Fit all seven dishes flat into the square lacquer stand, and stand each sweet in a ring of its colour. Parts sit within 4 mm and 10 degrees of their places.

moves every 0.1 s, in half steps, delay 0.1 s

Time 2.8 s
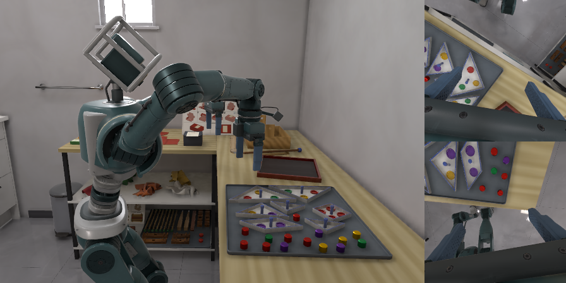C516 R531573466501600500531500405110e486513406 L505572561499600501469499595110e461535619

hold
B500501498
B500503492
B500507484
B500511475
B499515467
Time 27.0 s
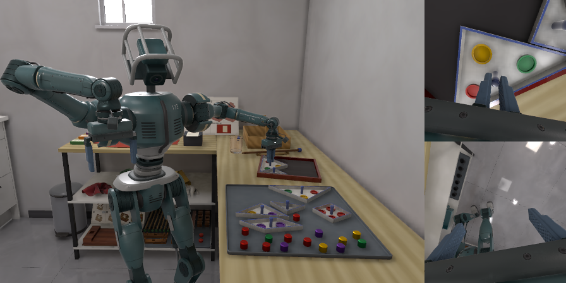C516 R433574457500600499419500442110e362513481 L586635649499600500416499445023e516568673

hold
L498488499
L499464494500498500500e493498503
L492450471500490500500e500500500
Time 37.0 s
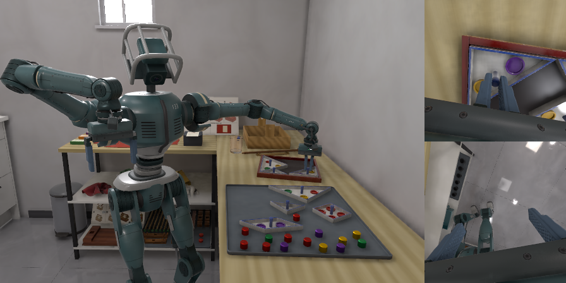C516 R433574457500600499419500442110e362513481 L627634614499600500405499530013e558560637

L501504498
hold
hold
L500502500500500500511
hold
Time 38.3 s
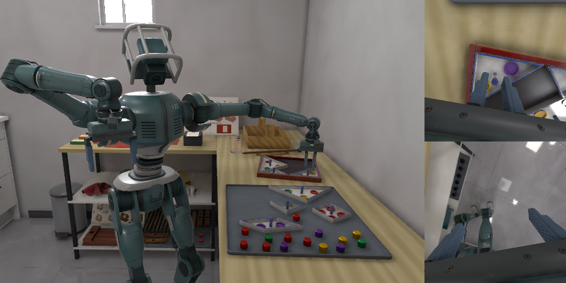C516 R433573457500600499419500442110e362513481 L627625605498600496402499521024e559559635

L492492386485464502509
L492498386486464500500
L492500386486466500500
L492500386484466499500
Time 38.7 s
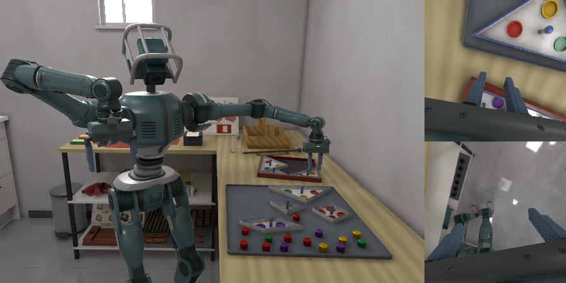C516 R433573457500600499419500442110e362513481 L625623581500599486400499495033e562559628

L492500386485466498500
L491500388486464496500e513496461
L492500386486464496500e512496455
L492498386484464495500e514494452
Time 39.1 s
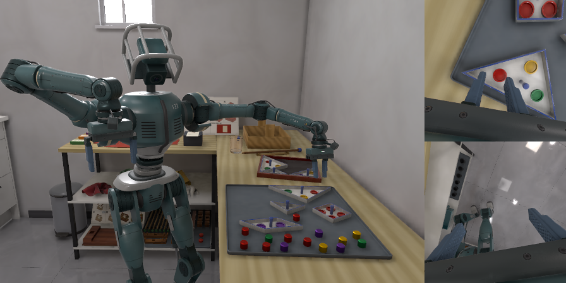C516 R433573457500600499419500442110e362512481 L623623554508597476406499467033e565559619

L491500388485466493500e510498447
L491500388487466494500
L493506389488466492500
L493512389488466492500
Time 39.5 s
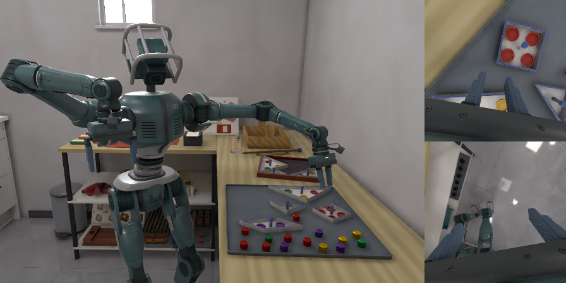C516 R433573457500600499419500442110e362513481 L621623530519594471417500444033e567559606

L493522407488470492500
L495532437492480495500
L498528470498490496500
L499514490498496499500
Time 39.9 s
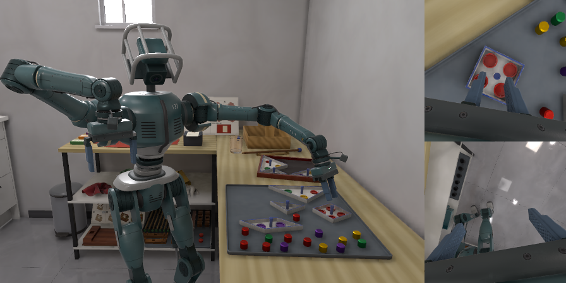C516 R433574457500600499419500442110e362513481 L620629515528591470427500432033e567562595

hold
hold
hold
L502508501
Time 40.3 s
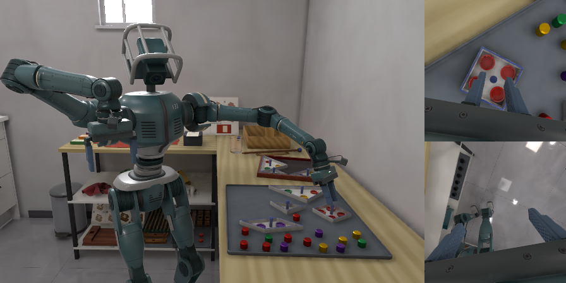C516 R433573457500600499419500442110e362513481 L620629515528591469427499432033e567562595

L502516501
L502524501
L500524500501500498490
L500520500
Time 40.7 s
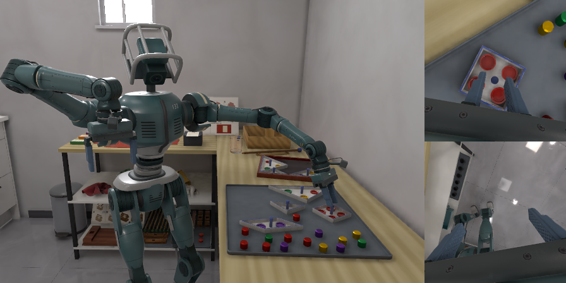C516 R433574457500600499419500442110e362513481 L621633515528591469427500432031e567564594

L500512500
L500506500
hold
hold
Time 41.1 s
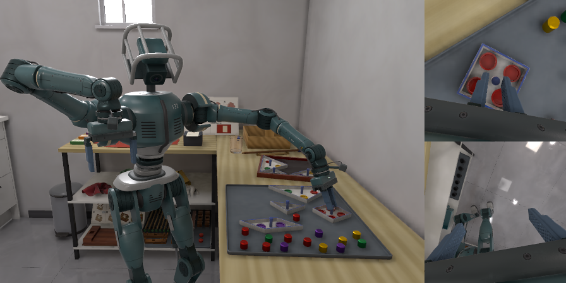C516 R433573457500600499419500442110e362513481 L621635515529591470427500432023e567564593

L500500500500500500477
hold
hold
hold
